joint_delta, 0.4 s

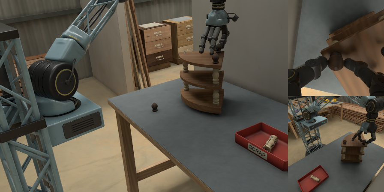R joints -22 53 -47 63 36 78 153, 898 -1 293, 0 0 -100, -99 -13 0, 30, tips 0 -28 175, 30 95 176, 0 25 177, -30 95 177. Torso joints 475. Base. Camera -215 -1014 684, 49 78 -39, 82 -57 -10

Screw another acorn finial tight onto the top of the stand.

R534475584501430478113511t500495500i500523487m500507501r500525484 B500500500
